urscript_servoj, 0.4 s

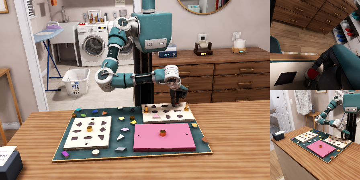R joints 46 28 -66 105 87 -84 -66, 355 36 923, -1 -2 -100, -67 74 -1, 13, tips 16 27 124, 16 64 125, 7 45 63, -10 43 56, -22 41 51. Torso joints 783. Base. Camera 1405 -462 1495, -89 24 -39, 27 96 -4
servoj([0.8105, 0.4930, -1.1529, 1.8252, 1.5205, -1.4707, -1.1448])
rq_move(221)
set_thumb([0.016, 0.027, 0.124])
set_index([0.016, 0.064, 0.125])
set_middle([0.007, 0.045, 0.063])
set_ring([-0.010, 0.043, 0.056])
set_little([-0.022, 0.041, 0.051])
set_torso([0.783])
set_base([0.000, 0.000, 0.0000])

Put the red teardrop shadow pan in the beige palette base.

rq_move(217)
set_thumb([0.016, 0.025, 0.124])
set_index([0.016, 0.066, 0.125])
set_little([-0.021, 0.041, 0.051])
set_base([0.000, 0.000, 0.0001])
